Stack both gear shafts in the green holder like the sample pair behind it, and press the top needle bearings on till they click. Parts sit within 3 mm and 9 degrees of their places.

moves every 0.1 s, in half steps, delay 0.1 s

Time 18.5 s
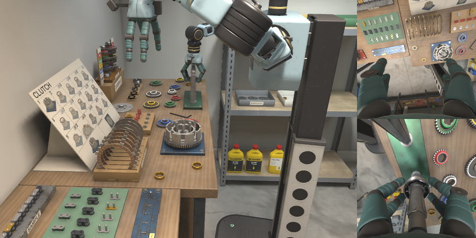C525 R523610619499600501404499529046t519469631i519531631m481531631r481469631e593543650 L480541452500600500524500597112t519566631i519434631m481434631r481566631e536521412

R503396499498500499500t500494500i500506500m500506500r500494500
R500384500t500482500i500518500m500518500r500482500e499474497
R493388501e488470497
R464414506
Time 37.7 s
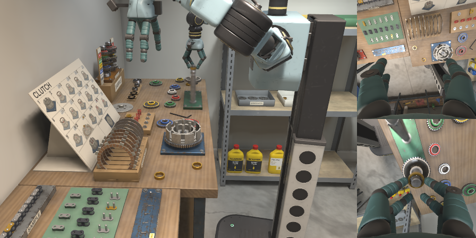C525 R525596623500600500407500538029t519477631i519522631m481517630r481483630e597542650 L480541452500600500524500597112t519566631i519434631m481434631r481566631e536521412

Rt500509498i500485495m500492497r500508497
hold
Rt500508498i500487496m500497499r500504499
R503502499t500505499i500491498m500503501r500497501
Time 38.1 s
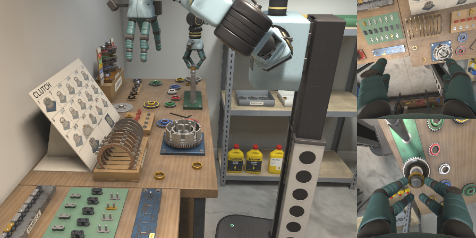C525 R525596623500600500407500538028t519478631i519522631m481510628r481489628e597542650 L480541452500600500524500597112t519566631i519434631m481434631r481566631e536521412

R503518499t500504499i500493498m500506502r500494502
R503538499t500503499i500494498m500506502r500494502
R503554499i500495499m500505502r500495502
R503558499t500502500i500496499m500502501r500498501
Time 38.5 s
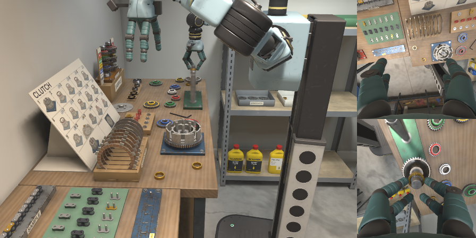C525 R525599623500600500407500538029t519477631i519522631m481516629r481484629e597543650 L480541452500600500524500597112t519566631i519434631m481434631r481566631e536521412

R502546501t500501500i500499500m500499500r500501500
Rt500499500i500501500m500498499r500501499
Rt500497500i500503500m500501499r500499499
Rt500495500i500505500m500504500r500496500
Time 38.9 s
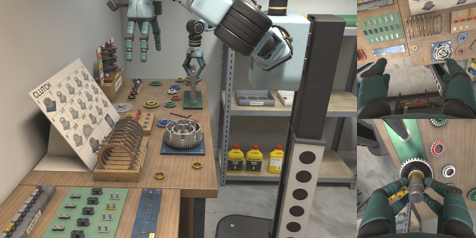C525 R525606624500600500407500538031t519476631i519524631m481516630r481484630e596544650 L480541452500600500524500597112t519566631i519434631m481434631r481566631e536521412

Rt500494500i500506500m500510501r500490501
Rt500497500i500503500m500510502r500490502
Rm500508501r500492501
Rm500505501
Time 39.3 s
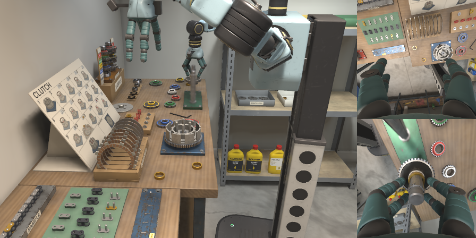C525 R525606624500600500407500538041t519471631i519528631m481524631r481475631e597544650 L480541452500600500524500597112t519566631i519434631m481434631r481566631e536521412

Rr500497500
hold
Rm500501500
Rm500501500
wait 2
R501480498
R501456498t500495500i500506500m500506500r500494500
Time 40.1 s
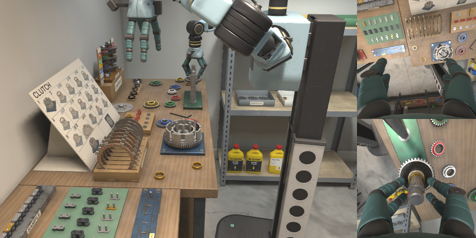C525 R525606624500600500407500538041t519471631i519528631m481528631r481472631e597544650 L480541452500600500524500597112t519566631i519434631m481434631r481566631e536521412

R501422498t500486500i500515500m500515500r500485500
R502398496
R494406480500508500500
R485428456500516500500
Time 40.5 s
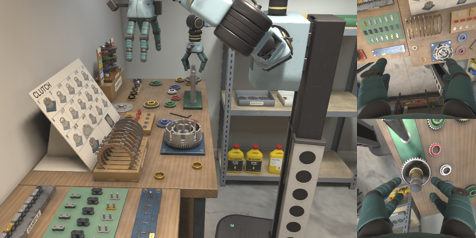C525 R525595623500600500407500538066t519459632i519540631m481540631r481460631e596542650 L480541452500600500524500597112t519566631i519434631m481434631r481566631e536521412

R470454422500528500500e433472493
R457470392500538500500e406468485
R449484371500544500500e387466477
R446494363500548500500e379468467
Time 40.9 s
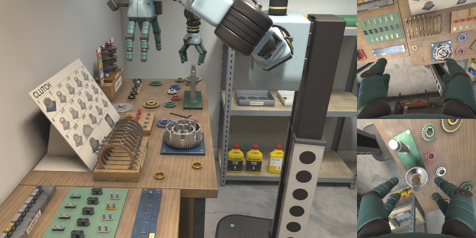C525 R520588612500600501414500551070t519457631i519543631m481543631r481457631e584538649 L480541452500600500524500597112t519566631i519434631m481434631r481566631e536521412

R449510362497548501500
R451526367497548501500
R453546373497546501500
R454564375499544502500
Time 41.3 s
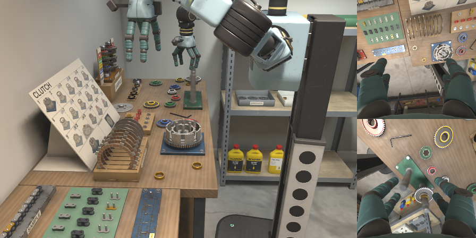C525 R511590589500600501431500573070t519457631i519543631m481543631r481457631e566535642 L480541451500600500524500597112t519566631i519434631m481434631r481566631e536521412

R453576377499542502500e392514429
R452584379499542502500e394522419
R454586380499542502500e403524414
R454586380498542504500
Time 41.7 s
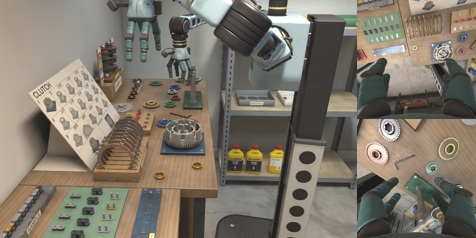C525 R504600573501600501447500585070t519457631i519543631m481543631r481457631e550537630 L480541451500600500524500597112t519566631i519434631m481434631r481566631e536521412

R456586381498542504500
R454584380498542504500
R455584383498542504500
R456582385498540504500
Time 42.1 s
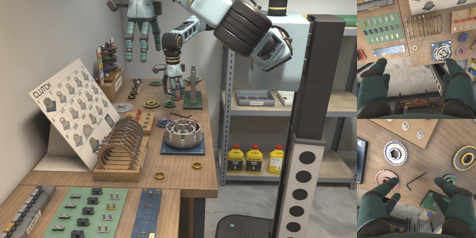C525 R497613555501600501467499594070t519457631i519543631m481543631r481457631e537543615 L480541451500600500524500597112t519566631i519434631m481434631r481566631e536521412

R465572405498534504500
R474560427497526503500e472536421
R485540456
R494522480499508502500
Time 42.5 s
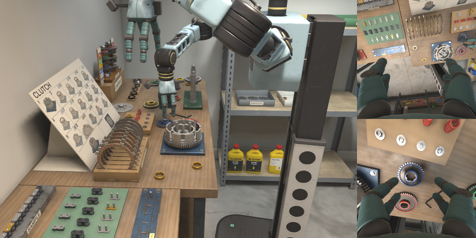C525 R491624541501600501484499599070t519457631i519543631m481543631r481457631e532549601 L480541451500600500524500597112t519566631i519434631m481434631r481566631e536521412

R498508495499504502500
hold
R502500501
hold
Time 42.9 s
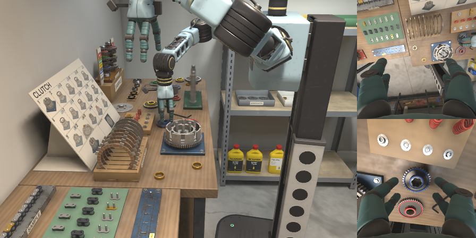C525 R490626539500600500486500599070t519457631i519543631m481543631r481457631e532550600 L480541451500600500524500597112t519566631i519434631m481434631r481566631e536521412

R502502501
R499516502
R497534501
R497546501
R497550501t500505500i500494500m500494500r500507500
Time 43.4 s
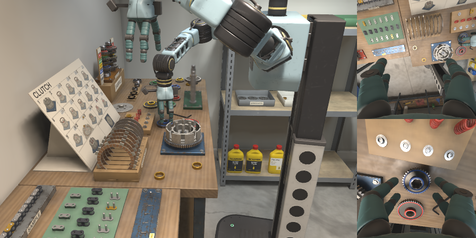C525 R490628539500600500486500599070t519457631i519543631m481543631r481457631e531552599 L480541451500600500524500597112t519566631i519434631m481434631r481566631e536521412

R500536500499498502500t500511500i500488500m500488500r500512500
R501522503499496502500t500504500i500497500m500497500r500503500
R502508501t500510499i500483498m500482498r500518498
R502504501500496500500t500527492i500458485m500456485r500543485
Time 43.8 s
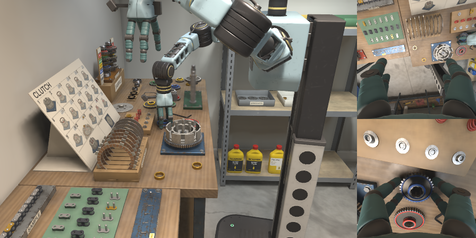C525 R489634539500600500485500599059t519463631i519538631m481539631r481462631e532554598 L480541451500600500524500597112t519566631i519434631m481434631r481566631e536521412

Rt500542482i500440465m500439465r500560465
Rt499542481i500439462m500438461r500561461
Rt499540483i500441464m500439463r500560463
Rt498537485i500443467m500441466r500557467
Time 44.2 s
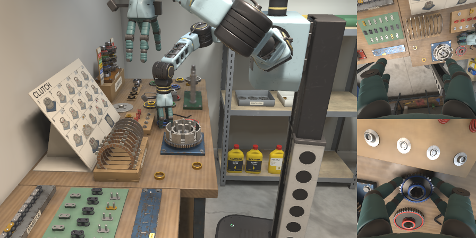C525 R489634538500600500484500599053t520467630i519536631m481537631r481465631e531555598 L480541451500600500524500597112t519566631i519434631m481434631r481566631e536521412

Rt498535486i500444469m500443468r500556469
Rt498534487i500445471m500444470r500555471
Rt498533488i500446472m500445472r500554472
Ri500447473r500553473
R503500503
R506484507t499533489i500447474m500446474r500553474
R508464517
R518436541
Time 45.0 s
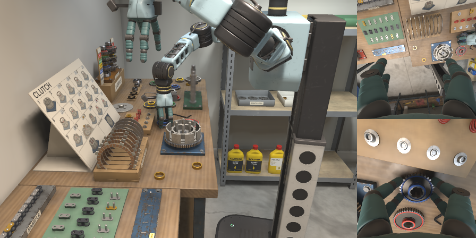C525 R489633539500600500484500599053t520467630i519536631m481537631r481465631e532554599 L480541451500600500524500597112t519566631i519434631m481434631r481566631e536521412

R532416570t498532489m500445473e521446578
R542404592500502500500
R547400605
R549400608
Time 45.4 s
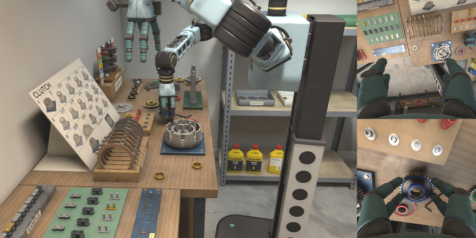C525 R493621548499600500484500599053t520467630i519536631m481537631r481465631e536546612 L480541451500600500524500597112t519566631i519434631m481434631r481566631e536521412

R548400610i501448474m501446474r501552474
R548400610501502498500
R550400611e579456587
R550400611i501448474m501446473r501553474e586458581
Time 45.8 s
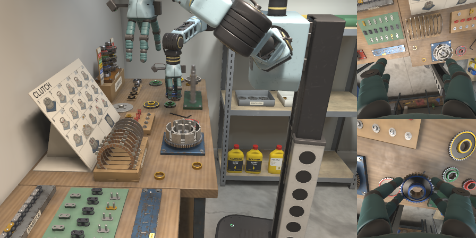C525 R500607565499600500485500599053t520467630i519536631m481537631r481465631e547539628 L480541451500600500524500597112t519566631i519434631m481434631r481566631e536521412

R552402612e591464575
R552410616501502498500e596472568
R554422622e604482565
R555446629
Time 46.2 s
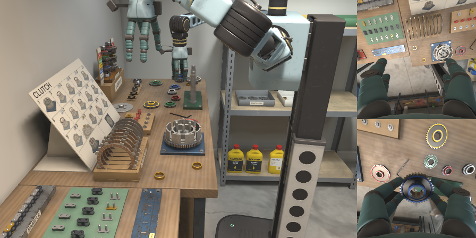C525 R507592582499600500486500599053t520467630i519536631m481537631r481465631e562534639 L480541451500600500524500597112t519566631i519434631m481434631r481566631e536521412

R559468635
R562484638501502498500
R562492638
R558498628
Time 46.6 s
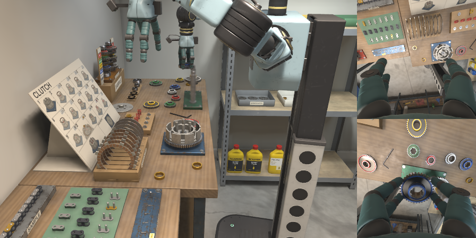C525 R516587602499600500487500599053t520467630i519536631m481537631r481465631e580536648 L480541452500600500524500597112t519566631i519434631m481434631r481566631e536521412

R549504608
R535516573
R520526542
R510530518
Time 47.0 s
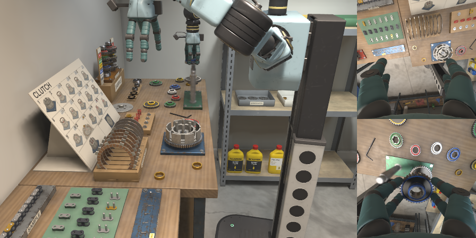C525 R522589617500600500487500599053t520467630i519536631m481537631r481465631e592540650 L481541452500600500524500597112t519566631i519434631m481434631r481566631e536521412

R504528506i501448474m501446473r501553474
R504518502i501448474m501446473r501553474
Ri501448474m501446473r501553474
Ri501448474m501446473r501553474
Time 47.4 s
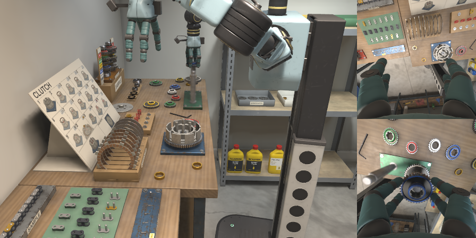C525 R523593619500600500487500599053t520467630i519536631m481537631r481465631e593541650 L480541452500600500524500597112t519566631i519434631m481434631r481566631e536521412

R503500499i501448474m501446473r501553474
Ri501448474m501446473r501553474
Ri501448474m501446473r501553474
Ri501448474m501446473r501553474
R503504499i501448474m501446473r501553474
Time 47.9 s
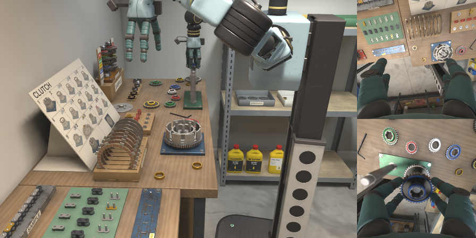C525 R523593619500600500487500599053t520467630i519536631m481537631r481465631e593541650 L480541452500600500524500597112t519566631i519434631m481434631r481566631e536521412

R503510499500502500500i501448474m501446473r501553474
R503512499t499532490i501448474m501446473r501553474
R503510499i501448474m501446473r501553474
R503506499i501448474m501446473r501553474
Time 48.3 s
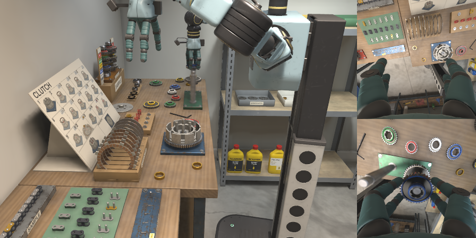C525 R523595619500600500488500599053t520467630i519536631m481537631r481465631e593541650 L480541452500600500524500597112t519566631i519434631m481434631r481566631e536521412

R501504498i502448474m502446473r502553474
R503502499i502448474m502446473r502553474
Rt498532490i502448474m502446473r502552474
R504500500i502448474m502446473r502552474
R504502502i502448474m502446473r502552474
Ri502448474m502446473r502552474
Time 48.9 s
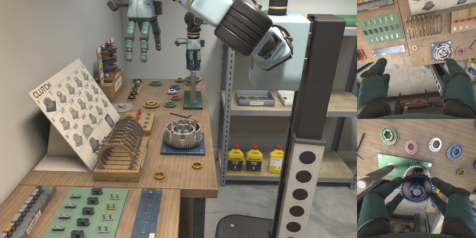C525 R523595619500600500488500599053t520466630i519536631m481537631r481465631e593541650 L480541452500600500524500597112t519566631i519434631m481434631r481566631e536521412

R502504501i502448474m502446473r502552474
Ri502448474m502446473r502553474
Ri502448474m502446473r502552474
R503500499i502448474m502446473r502552474
Ri502448474m502446473r502552474
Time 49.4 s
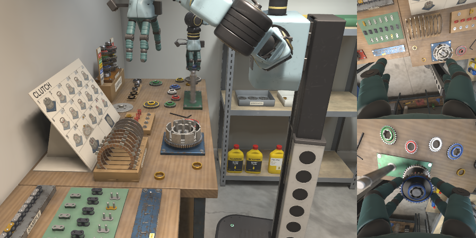C525 R523596619500600500488500599053t520466630i519536631m481537631r481465631e593541650 L480541452500600500524500597112t519566631i519434631m481434631r481566631e536521412

Ri502448474m502446473r502552474
Ri502448474m502446473r502552474
R503500499i502448474m502446473r502552474
R503514499i502448474m502446473r502552474
R503532499i502448474m502446473r502552474
R503548499i502448474m502446473r502552474
R502556501i502448474m502446473r502552474
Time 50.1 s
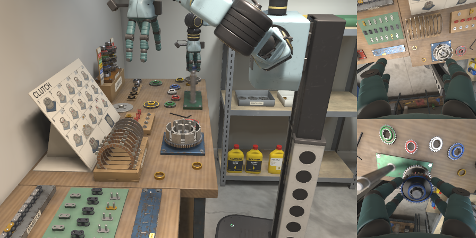C525 R523599619500600500488500599053t520466630i519536631m481537631r481465631e593542650 L480541452500600500524500597112t519566631i519434631m481434631r481566631e536521412

R502558501i502448474m502446473r502552474
R503556499i502448474m502446473r502552474
R503554499i502448474m502446473r502552474
R502552501t499525494i502458484m502456483r502542484
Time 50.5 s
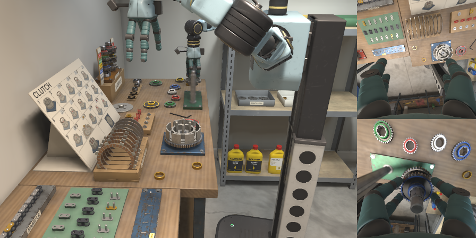C525 R523607619500600500488500599053t520466630i519536631m481537631r481465631e592544650 L481541451500600500524500597112t519566631i519434631m481434631r481566631e536520412

R502534501t499509499i501484498m501484498r501515498
R502514501t500499500i500501500m500501500r500499500
R503502499t500497500i500503500m500503500r500497500
Rt500496500i500505500m500505500r500496500
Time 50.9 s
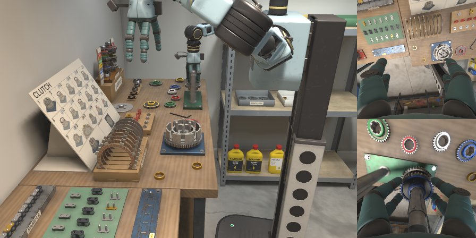C525 R523611619500600500488500599057t520464630i519537631m481539631r481462631e592545650 L480541451500600500524500597112t519566631i519434631m481434631r481566631e536521412

Rt499493500i500506500m500506500r500494500
Rt499493500
Rt499496500i500502500m500501500r500498500
Rt499499501m500499500
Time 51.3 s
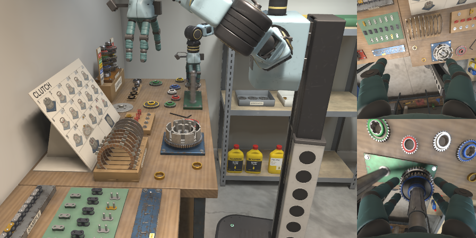C525 R523612619500600500488500599070t519457630i519543631m481544631r481457631e592545650 L480541452500600500524500597112t519566631i519434631m481434631r481566631e536521412

hold
R502500501
Rm500499500
hold
hold
R502500501
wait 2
R502480501
